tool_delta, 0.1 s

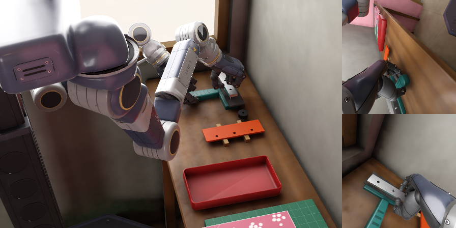R 142 797 1023, 0 100 0, 98 0 22, 10, tips 17 30 107, 18 64 108, 6 45 63, -10 42 57, -22 42 52. L 31 816 1020, 58 76 28, -31 -11 94, 26, tips 16 -25 124, 24 -67 125, 6 -66 125, -10 -43 56, -22 -42 51. Base. Camera 1638, -2 66 75, 100 3 0

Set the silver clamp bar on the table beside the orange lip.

R500500496500500500490t501515493i502486493m500500501r500501499l500500499 L500500500500500500486t503466487i498519493m500517493r500501500l501501500 B500500500
